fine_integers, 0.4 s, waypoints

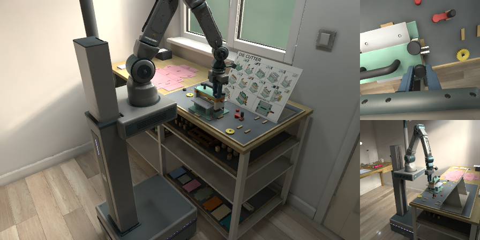R 404 -160 155, -1 0 -100, -15 -99 0, 24. Base. Camera -490 -985 738, 53 67 -52, 78 -62 -2
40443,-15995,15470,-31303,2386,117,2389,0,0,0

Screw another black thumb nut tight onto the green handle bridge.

40042,-16149,15464,-26364,17276,106,5,0,0,0
